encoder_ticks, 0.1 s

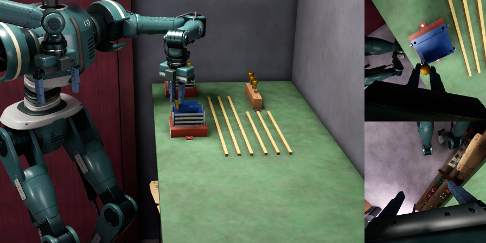R joints -19 133 42 134 -50 72 -119, 291 -198 1051, 0 0 -100, 0 100 0, 110. L joints 80 61 -78 126 -91 97 160, 360 231 929, -1 1 -100, 100 9 -1, 23. Torso joints 357. Base. Camera 1562 -1133 1623, -60 70 -39, 76 65 0
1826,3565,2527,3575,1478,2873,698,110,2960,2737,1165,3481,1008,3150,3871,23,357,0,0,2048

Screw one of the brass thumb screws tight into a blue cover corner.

1826,3565,2527,3575,1478,2873,698,110,2951,2737,1160,3481,997,3143,3870,11,357,0,0,2048
